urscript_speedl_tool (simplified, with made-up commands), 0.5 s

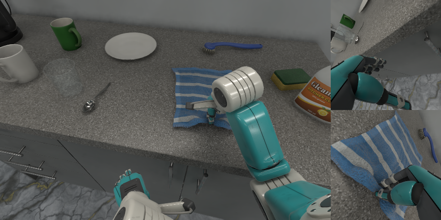R 111 349 261, -2 98 -17, 10 17 98, 0, tips 8 25 83, 12 35 83, 1 34 83, -7 28 37, -14 28 34. L -50 369 91, 0 100 0, 41 0 -91, 63, tips 10 8 81, 14 -69 82, 3 -70 83, -8 -70 80, -19 -69 68. Camera 1284, 0 77 64, 100 0 0

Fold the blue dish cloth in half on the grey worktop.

right: speedl(in_tool([0.001, 0.020, -0.021, 0.58, -0.04, -0.07]), a=5)
right: rq_move(255)
right: set_thumb([0.000, 0.000, 0.000])
right: set_index([0.000, 0.000, 0.000])
right: set_middle([0.000, 0.000, 0.000])
right: set_ring([0.000, 0.000, 0.000])
right: set_little([0.000, 0.000, 0.000])
left: speedl(in_tool([0.001, 0.000, 0.000, 0.00, 0.00, 0.00]), a=5)
left: rq_move(0)
left: set_thumb([0.000, 0.000, 0.000])
left: set_index([0.000, 0.000, 0.000])
left: set_middle([0.000, 0.000, 0.000])
left: set_ring([0.000, 0.000, 0.000])
left: set_little([0.000, 0.000, 0.000])
